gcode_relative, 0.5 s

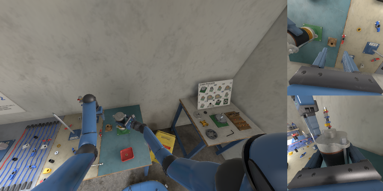R 617 92 192, 60 79 -10, 79 -61 0, 75. L 620 246 231, 0 0 -100, -1 100 0, 50. Base. Camera 113 -14 939, 70 -13 -70, -19 -98 0

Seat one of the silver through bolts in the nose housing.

T1 G91 G1 X0.2 Y0.7 Z-16.7 A0.0 B0.0 C0.0 S65.2
